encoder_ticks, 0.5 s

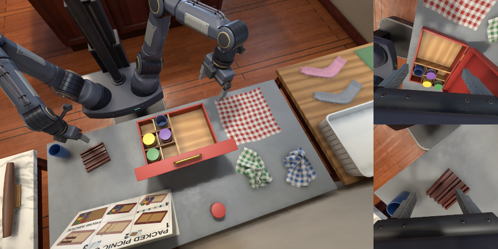R joints -53 4 -41 115 -17 66 49, 347 -197 936, 0 1 -100, 49 87 1, 80. L joints 0 5 -22 67 -5 102 -98, 380 405 1112, 6 -20 -98, 96 26 0, 110. Torso joints 409. Base. Camera 745 204 1730, -37 10 -93, 30 95 -2
1442,2098,1577,3360,1849,2803,2604,80,2043,2103,1797,2816,1993,3206,932,110,409,0,0,2048

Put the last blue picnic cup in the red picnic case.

1556,2034,1494,3334,1792,2812,2514,80,2043,2103,1797,2816,1993,3205,932,110,409,0,0,2048
